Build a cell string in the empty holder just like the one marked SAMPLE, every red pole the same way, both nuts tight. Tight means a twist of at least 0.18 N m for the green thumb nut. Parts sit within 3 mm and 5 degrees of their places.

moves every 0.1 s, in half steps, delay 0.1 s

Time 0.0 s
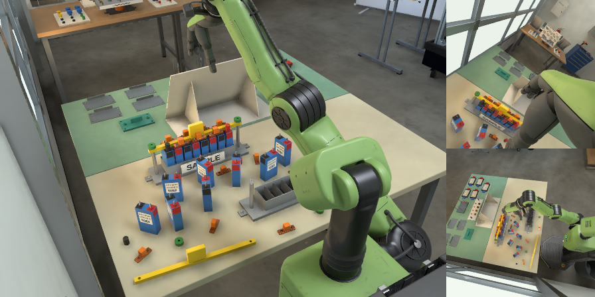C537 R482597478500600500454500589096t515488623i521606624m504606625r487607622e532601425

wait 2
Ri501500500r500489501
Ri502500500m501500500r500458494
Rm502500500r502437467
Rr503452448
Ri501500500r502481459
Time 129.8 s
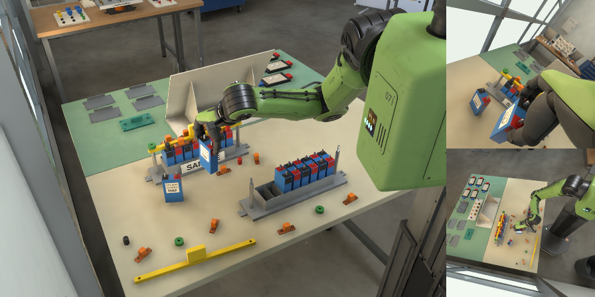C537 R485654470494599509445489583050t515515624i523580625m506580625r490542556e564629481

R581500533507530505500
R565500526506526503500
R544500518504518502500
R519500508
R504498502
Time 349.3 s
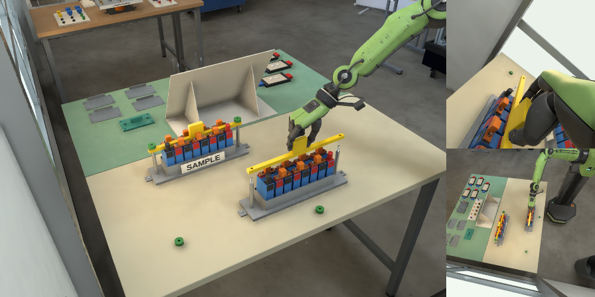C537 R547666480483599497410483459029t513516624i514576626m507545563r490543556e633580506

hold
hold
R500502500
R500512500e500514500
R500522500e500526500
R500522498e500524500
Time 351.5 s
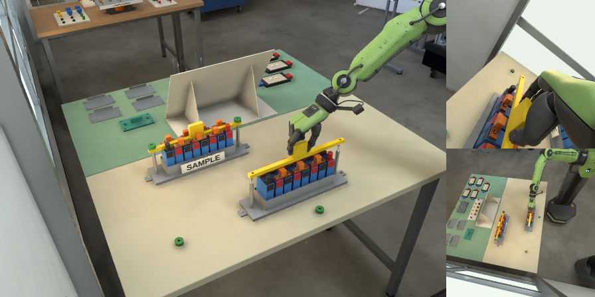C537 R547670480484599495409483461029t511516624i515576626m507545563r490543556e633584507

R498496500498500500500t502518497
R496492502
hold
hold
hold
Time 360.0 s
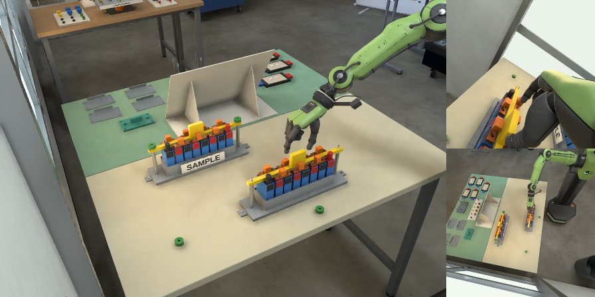C537 R546668481484598487411480458043t515507624i515586626m507544574r490540566e636589510

R502444500e502452502
R502446500e502454502
R502450500e500454500
R502454500e500456500
R502452498e500456500
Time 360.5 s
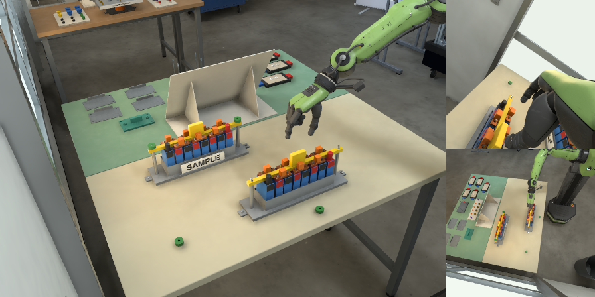C537 R546654481484598487412480458043t515507624i515586626m507544574r490540566e637577511

R504454498e500456500
R502454500e500456500
R502452500e500456500
R502454500e500456500
R502454500e500456500
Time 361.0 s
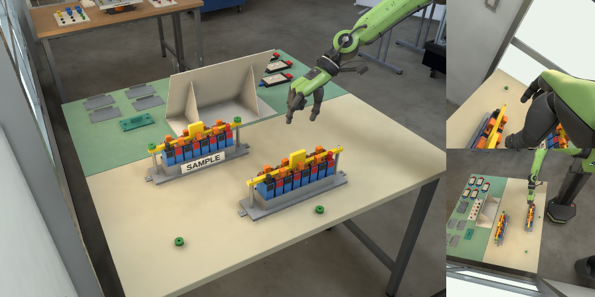C537 R546642481484598487412480458043t515507624i515586626m507544574r490540566e637564510

R502456500e500456500
R502462500e498458500
R502476500e498470500
Re500488500
hold
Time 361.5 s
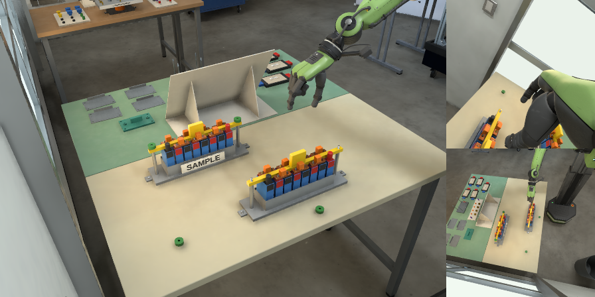C537 R547632481484598487411480458043t515507624i515586626m507544574r490540566e637553510

hold
hold
hold
R514520495500502504500
R529544489501504506500
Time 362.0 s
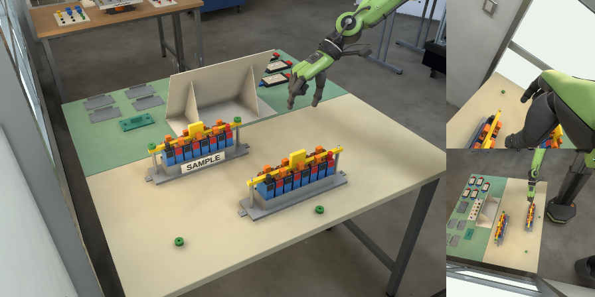C537 R547632481483598488411480458043t515507624i515586626m507544574r490540566e636553510

R545564486501508508500
R559572483501510508500
R571572482503512510500
R577564483503514510500
R581556485503514508500
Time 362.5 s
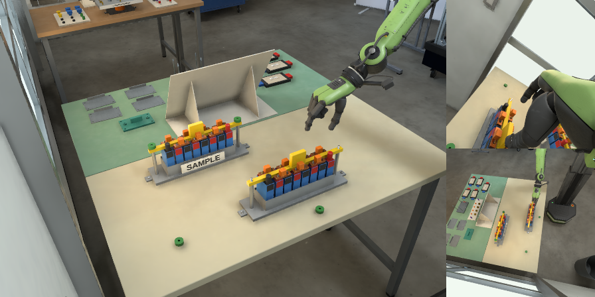C537 R561650477475596491410473466043t515507624i515586626m507544574r490540566e642562520

R585550486505516508500
R589544488505516508500
R591538488505518506500
R587530486506518503500
R583524484506520501500
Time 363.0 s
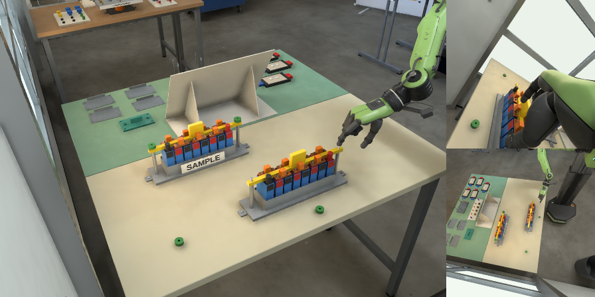C537 R584662473468595499408468479043t515507624i515586626m507544574r490540566e656585533

R576518479508520499500
R568512476508520495500
R560508474509518491500
R552504473509518487500
R546502472509518483500
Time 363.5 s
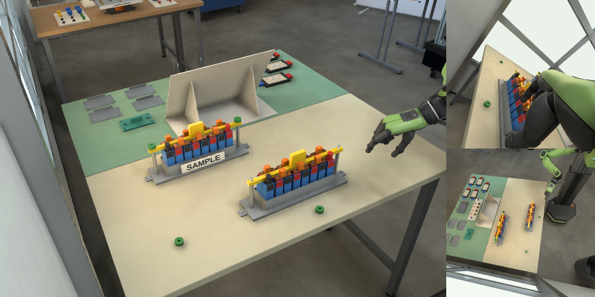C537 R603665468472595511404472494043t515507624i515586626m507544574r490540566e678624530

R540500472508516477500
R535500471508514473500
R533500471507512469500
R528500479505510471500
R521500486504506478500
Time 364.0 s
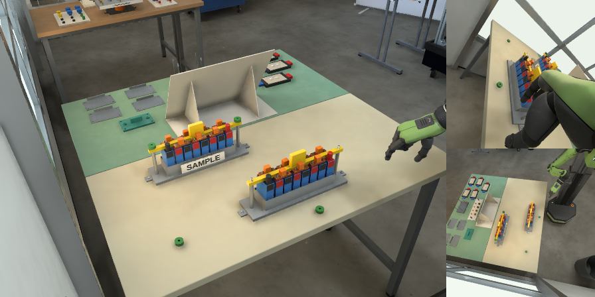C537 R614666461496598519400495506043t515507624i515586626m507544574r490540566e682652505

R512500495503504488500
hold
hold
R500500500500500500500
hold
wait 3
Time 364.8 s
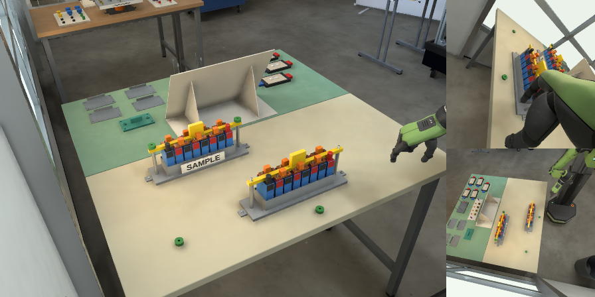C537 R617666460505598521400503508043t515507624i515586626m507544574r490540566e679656497

hold
B503500500
B511500501
B522500502
B534500503
R492504497 B544500504
